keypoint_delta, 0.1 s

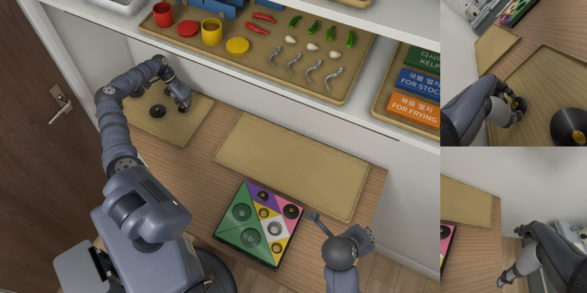R 316 966 249, 0 100 0, 84 0 55, 96, tips 15 -12 123, 21 106 124, 4 106 125, -13 107 122, -28 104 102. L -209 1192 921, 0 100 0, -80 0 60, 15, tips 15 -26 125, 15 -68 126, 7 -43 74, -10 -40 66, -22 -39 60. Base. Camera 2043, -3 86 51, 100 3 0

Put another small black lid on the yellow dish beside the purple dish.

R500500500t500500500 L500500500506500496493500505t500494500i500506500m500500500r500500500l501500499 B500500500
